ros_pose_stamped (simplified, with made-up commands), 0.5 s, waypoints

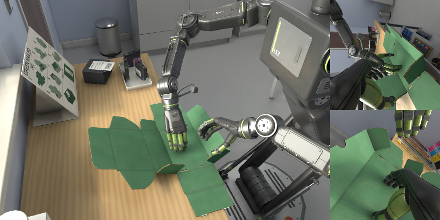R 461 -31 817, 0 1 -100, 2 100 1, 75, tips 16 0 124, 21 90 125, 5 90 125, -12 91 122, -27 92 108. L 403 114 928, 68 -2 -73, 2 100 -1, 54, tips 15 -12 124, 21 -79 125, 4 -83 125, -13 -84 122, -28 -86 109. Base. Camera 723 672 1641, -21 -72 -66, -96 29 -1
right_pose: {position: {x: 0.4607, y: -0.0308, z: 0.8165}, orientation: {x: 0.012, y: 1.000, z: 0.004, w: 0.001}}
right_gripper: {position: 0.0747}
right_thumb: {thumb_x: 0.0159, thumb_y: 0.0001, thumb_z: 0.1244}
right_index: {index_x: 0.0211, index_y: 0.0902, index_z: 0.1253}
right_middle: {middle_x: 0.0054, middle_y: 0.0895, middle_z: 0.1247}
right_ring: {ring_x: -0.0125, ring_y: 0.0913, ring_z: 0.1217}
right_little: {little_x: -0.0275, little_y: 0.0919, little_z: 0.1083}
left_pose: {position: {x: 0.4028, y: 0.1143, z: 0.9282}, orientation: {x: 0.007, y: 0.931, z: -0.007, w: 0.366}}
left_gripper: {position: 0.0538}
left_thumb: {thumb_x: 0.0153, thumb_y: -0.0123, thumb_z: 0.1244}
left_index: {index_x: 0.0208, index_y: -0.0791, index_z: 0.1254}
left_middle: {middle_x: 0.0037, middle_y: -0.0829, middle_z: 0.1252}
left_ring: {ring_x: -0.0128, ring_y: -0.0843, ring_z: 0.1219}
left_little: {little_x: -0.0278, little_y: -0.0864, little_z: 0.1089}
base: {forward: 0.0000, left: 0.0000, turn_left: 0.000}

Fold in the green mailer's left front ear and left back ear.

right_pose: {position: {x: 0.4594, y: -0.0338, z: 0.8050}, orientation: {x: 0.013, y: 1.000, z: 0.006, w: -0.002}}
right_gripper: {position: 0.0723}
right_thumb: {thumb_x: 0.0151, thumb_y: 0.0031, thumb_z: 0.1248}
right_index: {index_x: 0.0211, index_y: 0.0899, index_z: 0.1253}
right_middle: {middle_x: 0.0040, middle_y: 0.0908, middle_z: 0.1256}
right_ring: {ring_x: -0.0124, ring_y: 0.0915, ring_z: 0.1217}
right_little: {little_x: -0.0283, little_y: 0.0931, little_z: 0.1081}
left_pose: {position: {x: 0.3912, y: 0.1098, z: 0.9211}, orientation: {x: 0.004, y: 0.902, z: -0.003, w: 0.431}}
left_gripper: {position: 0.0420}
left_thumb: {thumb_x: 0.0153, thumb_y: -0.0188, thumb_z: 0.1244}
left_index: {index_x: 0.0208, index_y: -0.0737, index_z: 0.1254}
left_middle: {middle_x: 0.0039, middle_y: -0.0757, middle_z: 0.1252}
left_ring: {ring_x: -0.0129, ring_y: -0.0769, ring_z: 0.1220}
left_little: {little_x: -0.0278, little_y: -0.0786, little_z: 0.1090}
base: {forward: 0.0002, left: 0.0000, turn_left: 0.000}
